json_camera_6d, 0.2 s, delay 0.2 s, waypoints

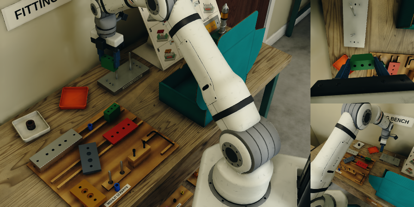R -165 -154 1432, 0 71 70, 83 39 -39, 58. Base. Camera 1913, 0 -71 -70
{"arm": {"position": [-0.165, -0.154, 1.432], "rotation": [0.553, -0.583, 0.595, 0.833, 0.389, -0.394], "gripper": 0.058}, "base": [0.000, 0.000, 0.000]}

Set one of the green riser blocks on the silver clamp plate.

{"arm": {"position": [-0.175, -0.167, 1.473], "rotation": [0.654, -0.525, 0.544, 0.756, 0.465, -0.461], "gripper": 0.048}, "base": [0.001, 0.000, 0.000]}
